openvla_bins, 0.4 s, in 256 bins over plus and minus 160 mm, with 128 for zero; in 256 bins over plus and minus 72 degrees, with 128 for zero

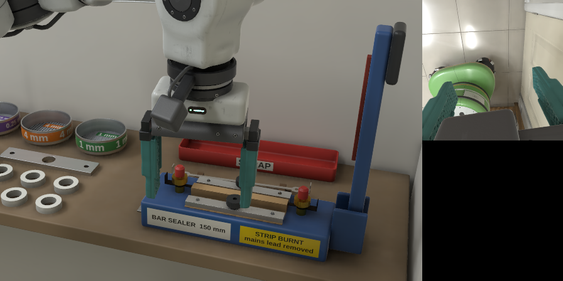R -13 53 705, -3 88 47, 99 9 -12, 94. Camera 618, 3 -88 -48

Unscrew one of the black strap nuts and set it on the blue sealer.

149 84 198 128 135 132 255
